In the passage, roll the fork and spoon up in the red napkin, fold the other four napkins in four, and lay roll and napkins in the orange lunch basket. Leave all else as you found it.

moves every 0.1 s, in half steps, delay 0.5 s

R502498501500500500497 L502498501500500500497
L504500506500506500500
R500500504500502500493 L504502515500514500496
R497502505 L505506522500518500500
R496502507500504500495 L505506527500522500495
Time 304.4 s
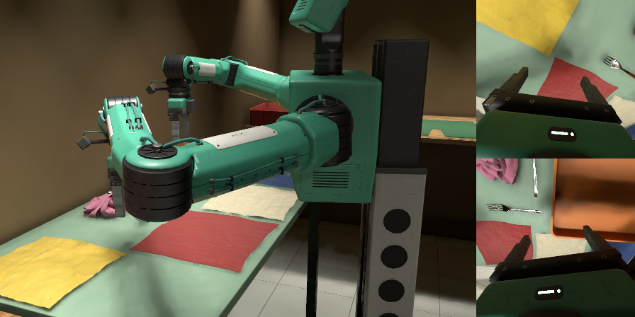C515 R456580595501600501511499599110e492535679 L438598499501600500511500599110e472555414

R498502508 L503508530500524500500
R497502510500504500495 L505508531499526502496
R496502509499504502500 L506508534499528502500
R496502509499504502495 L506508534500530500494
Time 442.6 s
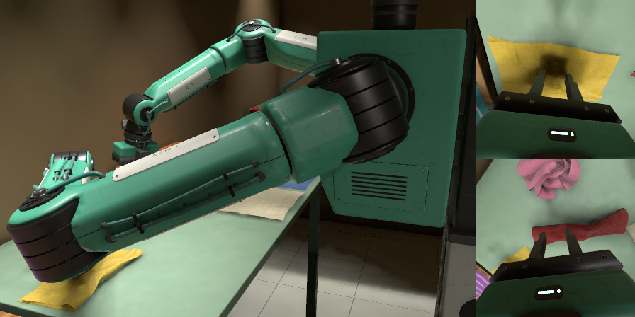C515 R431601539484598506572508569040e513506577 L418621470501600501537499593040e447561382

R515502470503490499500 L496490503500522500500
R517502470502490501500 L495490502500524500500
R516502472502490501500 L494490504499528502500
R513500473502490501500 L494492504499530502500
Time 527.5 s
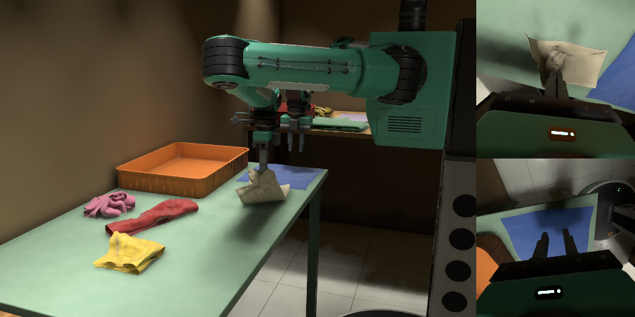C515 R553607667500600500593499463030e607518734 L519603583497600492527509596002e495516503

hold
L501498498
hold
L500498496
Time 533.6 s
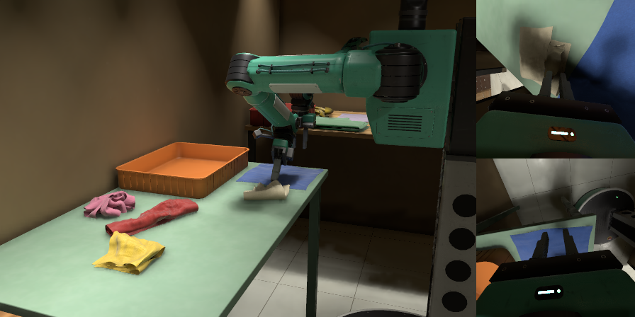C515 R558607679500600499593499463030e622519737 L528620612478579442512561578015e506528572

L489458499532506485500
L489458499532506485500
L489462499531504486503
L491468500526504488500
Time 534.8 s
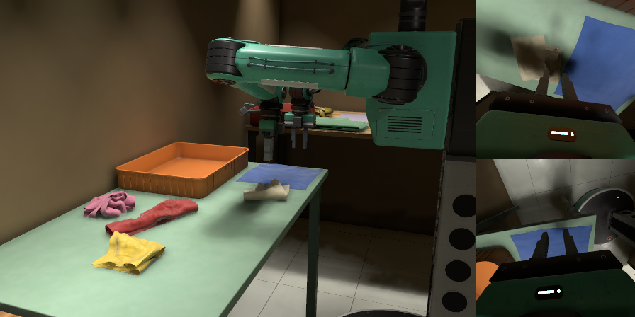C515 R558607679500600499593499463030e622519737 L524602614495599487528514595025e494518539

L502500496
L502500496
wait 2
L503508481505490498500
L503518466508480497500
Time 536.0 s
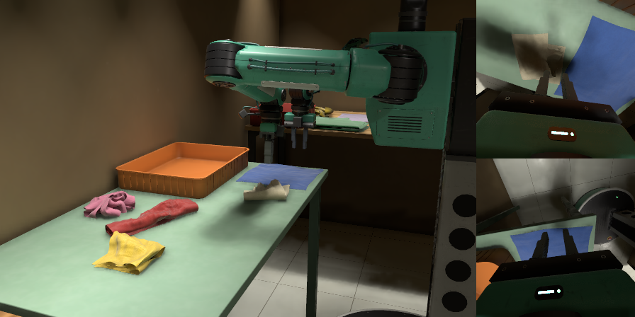C515 R558607679500600499593499463030e622519737 L524604610496599489521511597025e493519534

L500530491505490498500
hold
hold
hold
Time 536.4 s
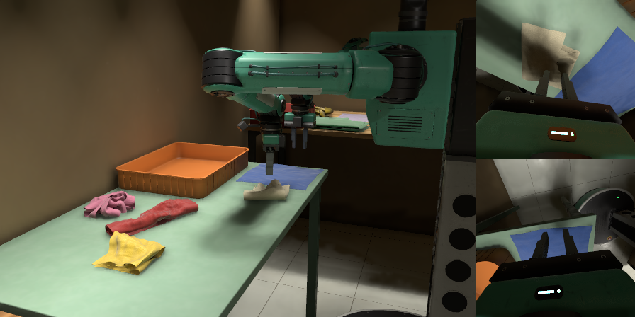C515 R558607679500600499593499463030e622519737 L524611602499600497499503600025e492524523

hold
hold
hold
hold
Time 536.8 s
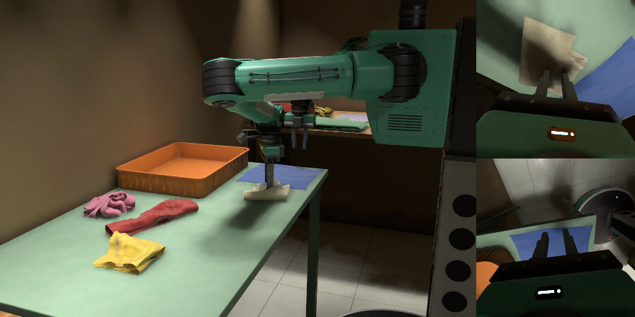C515 R558607679500600499593499463030e622519737 L524617600501600500490500600025e492529520

L503506495500504500500
L503514490499508502500
L502520487499510502500
L503520486500512500500
L502518487500512500500
L501514489502510501500
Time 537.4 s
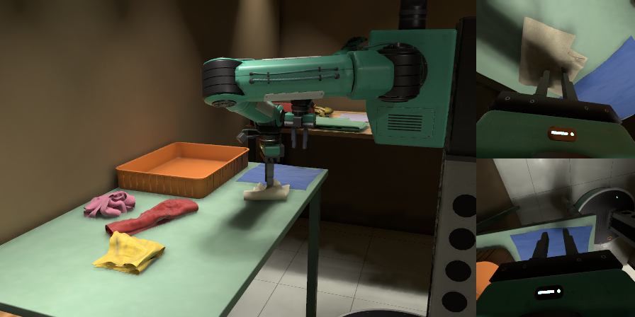C515 R558607679500600499593499463030e622519737 L524617600501600500490500600025e492529520

L501508494
hold
hold
hold
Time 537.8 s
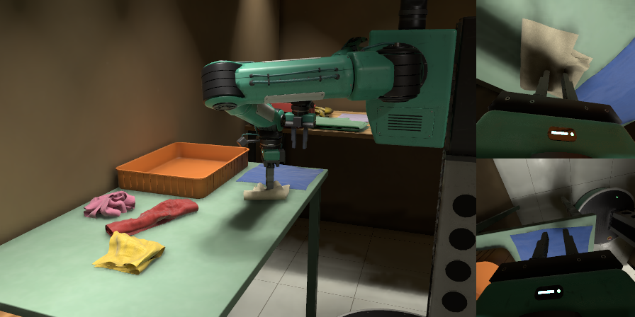C515 R558607679500600499593499463030e622519737 L525621599500600500498500600025e493531519

L501500498
L501502498
L502504496
L502504496
L501504498
hold
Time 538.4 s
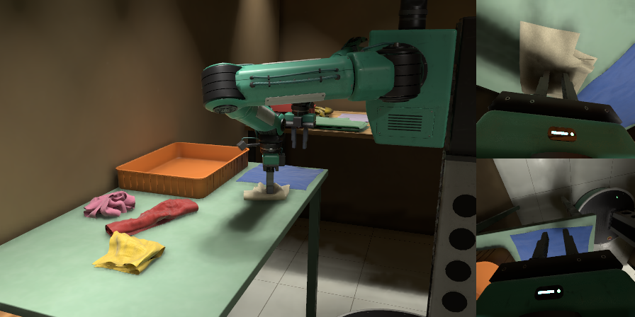C515 R558607679500600499593499463030e622519737 L525623597500600500502500600025e493532518

L501502498
L501504498500500500496
hold
L502504496500500500496
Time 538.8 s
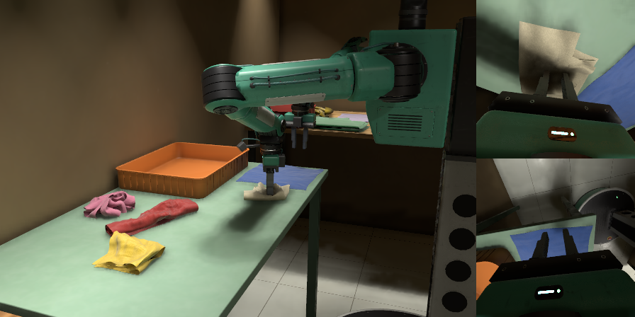C515 R558607679500600499593499463030e622519737 L525624597500600500502500600025e493532518

hold
L502504496500500500496
hold
L502502496499500502497
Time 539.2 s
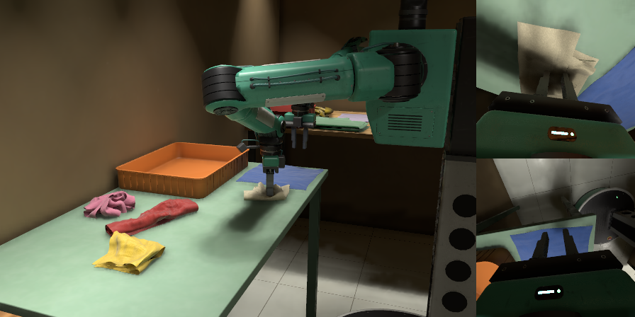C515 R558607679500600499593499463030e622519737 L525625597500600500502500600025e493533518

hold
L501504498500500500497
hold
L502502496500500500497
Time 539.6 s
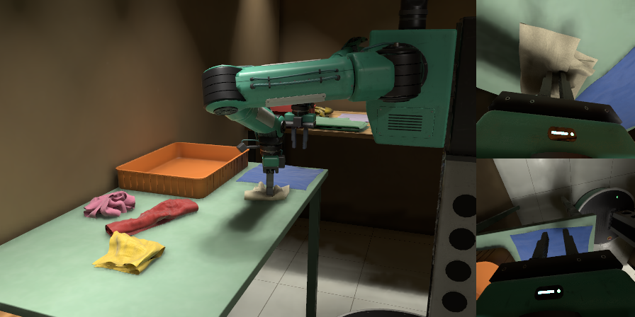C515 R558607679500600499593499463030e622519737 L525625597500600500502500600015e493533518

hold
L500504496500500500497
hold
L500502496
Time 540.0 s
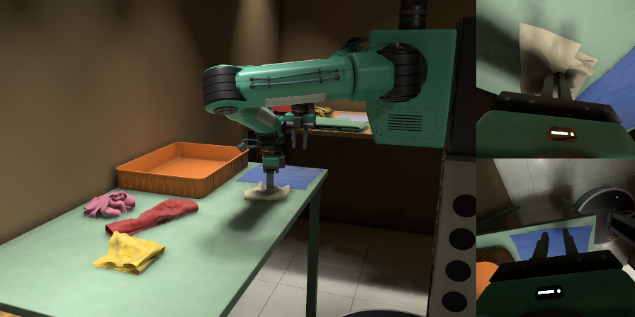C515 R558607679500600499593499463030e622519737 L525625598499600500502500600009e493533519

hold
hold
L502504496498500499505
hold
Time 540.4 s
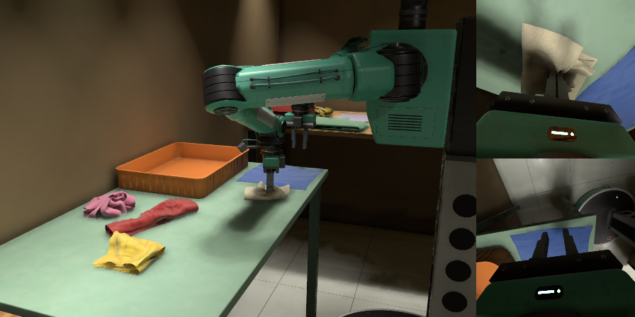C515 R558607679500600499593499463030e622519737 L525625598500600500502500600001e493533519

hold
hold
L500502496
hold
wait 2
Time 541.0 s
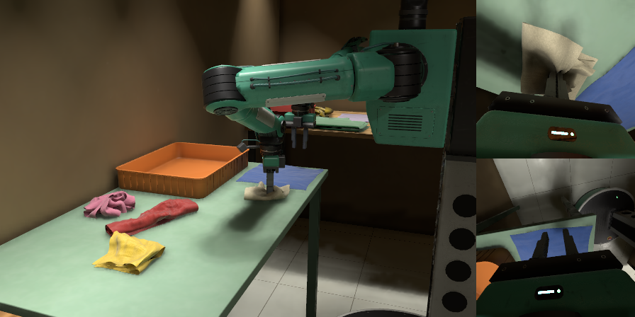C515 R558607679500600499593499463030e622519737 L525625597500600500502500600001e493533519

L501490494496500503500
L500476491494502504500
L499468493494504504500
L501466494492504503500
L503472495489506504500
L505480498487510505500
L510488507482516505500
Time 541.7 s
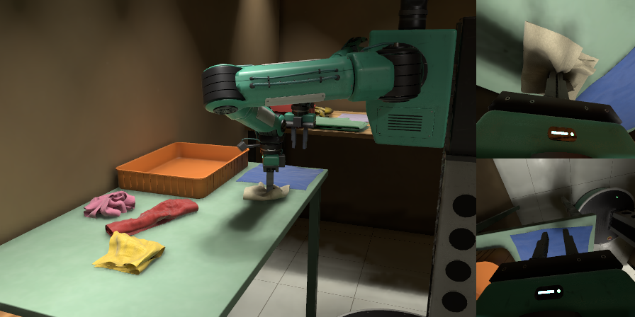C515 R558607679500600499593499463030e622519737 L525623597499600498502502600001e493532519

L514490516478518505500
L515492519480518504500
L512494517485516504500
L507496508490510502500
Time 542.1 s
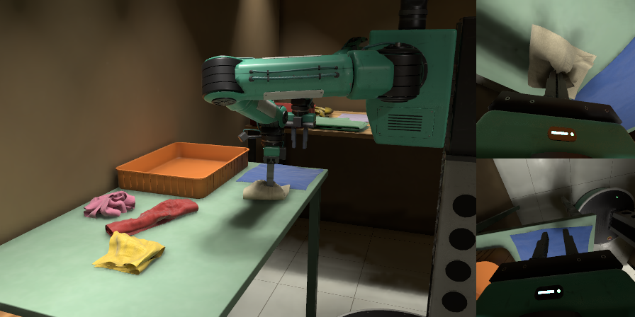C515 R558607679500600499593499463030e622519737 L525617596496600492506509599001e492528521

hold
hold
hold
L501500498
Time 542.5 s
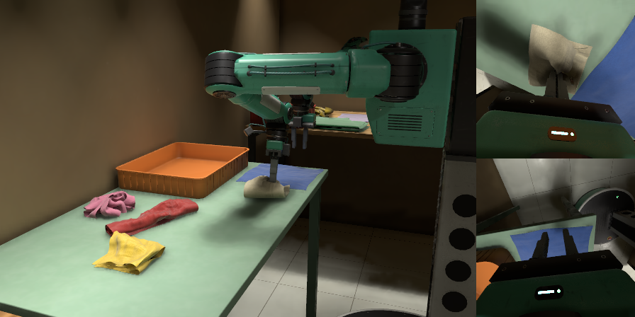C515 R558607679500600499593499463030e622519737 L527615600491597478519523595001e493525534

hold
L501500498
hold
hold
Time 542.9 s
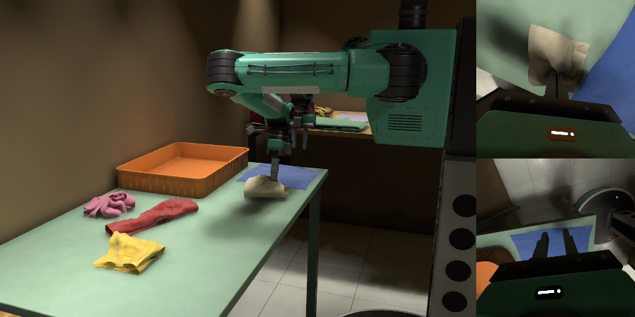C515 R558607679500600500593499463030e622519737 L528615600490596476521526594001e494525539

L504504502497502501500
L507508508492504503500
L508512511487504503500
L508512511485504504500
L507514508487504505500
L506516505489502504500e510504538
L505518503492500503500e508508529
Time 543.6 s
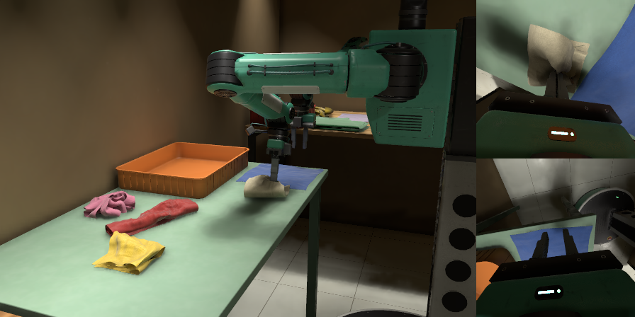C515 R558607679500600499593499463030e622519737 L528616601490596475522527594001e494525539

L504514502494500504500
L503508499
hold
L501500498500500500500
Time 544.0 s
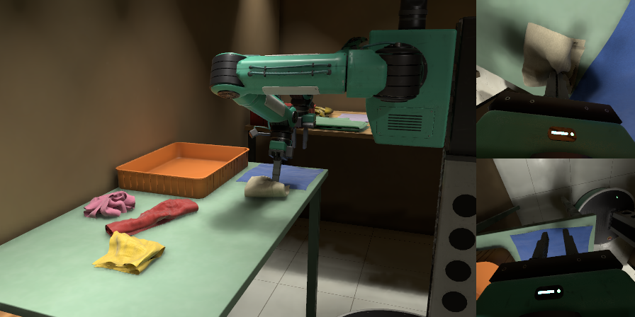C515 R558607679500600499593499463030e622519737 L529618603487593467524536590001e496527549

hold
L501498498
L501498498500500500510
L500498496500500500506
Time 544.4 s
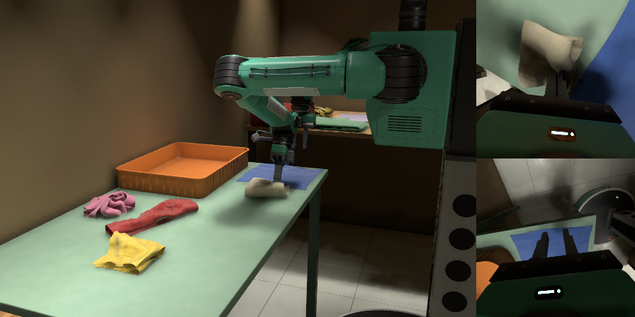C515 R558607679500600499593499463030e622519737 L530622604485591461523541588001e498529554

L501498494500500500506
L500496491
L498496490500500500508
L498496490
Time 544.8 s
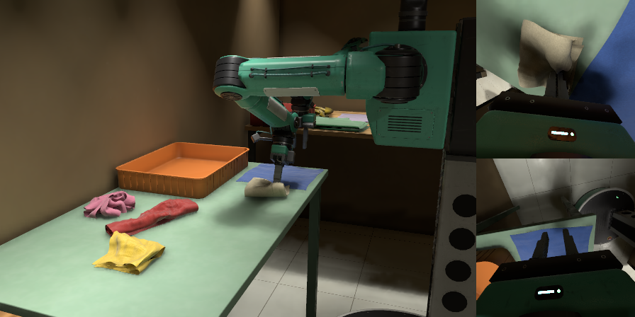C515 R558607679500600499593499463030e622519737 L530622604485591461523542588001e498529554

L499496493
L500494496
hold
L504494502
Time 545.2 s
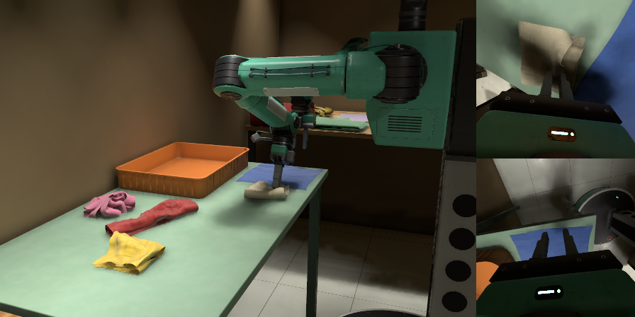C515 R558607679500600499593499463030e622519737 L530622603485591461523542588021e498529553

L506492510
L508490515
L510490516
L507486517503502499500
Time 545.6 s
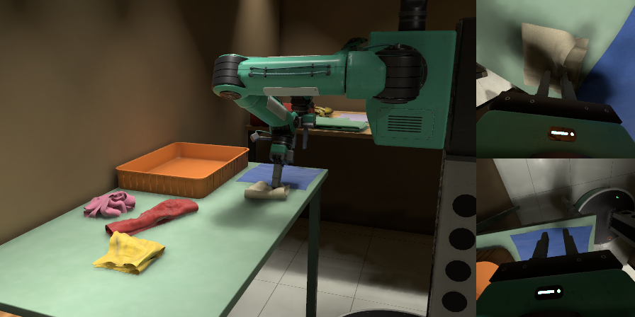C515 R558607679500600499593499463030e622519737 L529621602485591461523542588022e497528552

L503482517504506496500
L496474518509512491500
L489468522512518488500
L485464522516522486500
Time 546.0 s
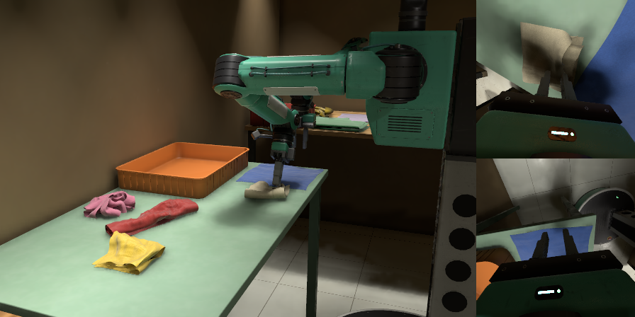C515 R558607679500600499593499463030e622519737 L530620605485591461523542588022e498528554

L482460522519524485500
L481460524520524486500e489480459
L482462522520524487504
L487468518516522490500
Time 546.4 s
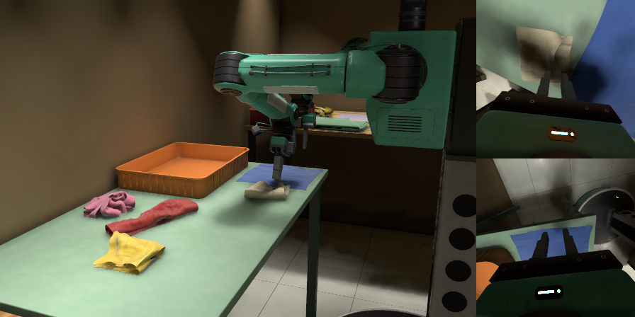C515 R558607679500600499593499463030e622519737 L530616608486593465529538588022e498526554

L489474513513518491500
L494484508509510495500
hold
hold
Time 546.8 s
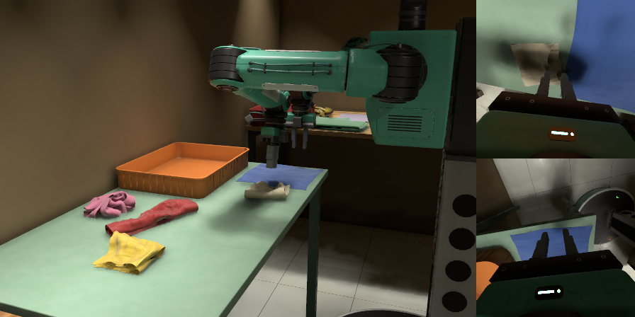C515 R558607679500600499593499463030e622519737 L526607615493598481549520585022e495522546

L503498499500500500500
hold
R502498496 L503498499500504500500
R504498493 L507500499501510498500
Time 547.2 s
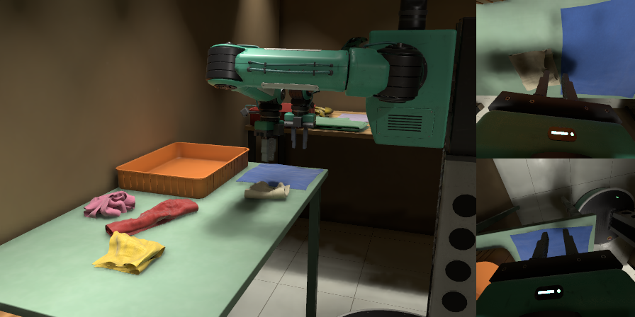C515 R558607679500600499593499463030e622519737 L524603618496599490559510580026e494521541

R504498491 L513502500502518496500
R504500491 L518502500502524496500
R505500489 L520502501502526496500
R508500488 L521502502502528496500
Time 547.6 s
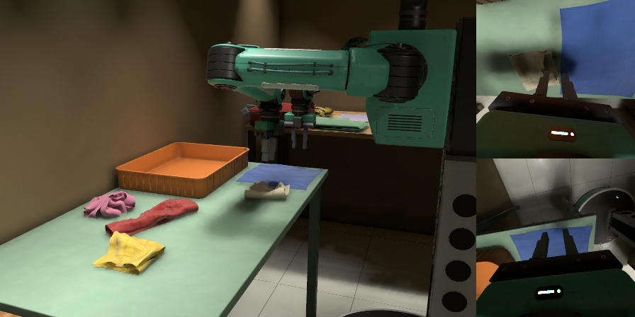C515 R558607679500600499593499463030e622519737 L524603618496599490559510580026e494521541

R508498488501502503500 L521502502502530496500
R506498487 L522502500502532496500
R506500487 L522504500502532496500e503500508
R507500486e490500497 L524504501501532498500
